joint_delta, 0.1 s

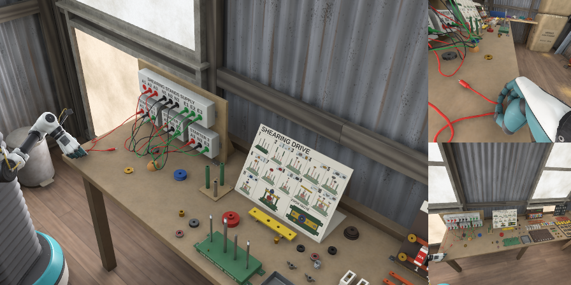R joints -16 12 113 -35 -102 138, 266 -429 11, 38 -33 -87, -65 -76 0, 0, tips 18 38 106, 20 51 108, 7 45 63, -10 43 56, -22 41 51. Torso joints 397. Base. Camera -1132 -1449 1271, 77 22 -59, 28 -96 0

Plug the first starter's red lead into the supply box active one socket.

R500500500500500500501t500499499i499504499m500498507r500498506l501499505 B500500500
